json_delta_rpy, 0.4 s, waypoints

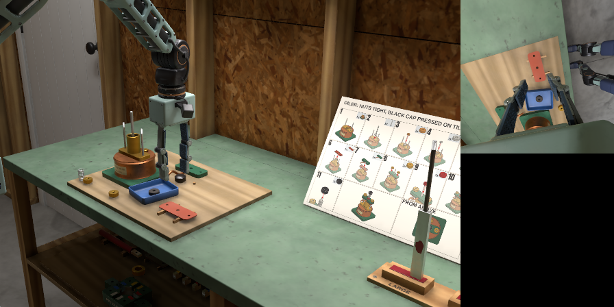R 489 -156 133, 0 1 -100, -100 0 0, 52. Base. Camera -305 -1130 650, 66 66 -36, 70 -71 0

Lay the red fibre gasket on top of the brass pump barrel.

{"arm": {"position": {"x": -3.7, "y": -11.7, "z": -84.6}, "rotation": {"roll": -0.3, "pitch": -0.2, "yaw": 0.0}}, "base": {"forward": -0.1, "left": 0.1, "turn_left": 0.0}}
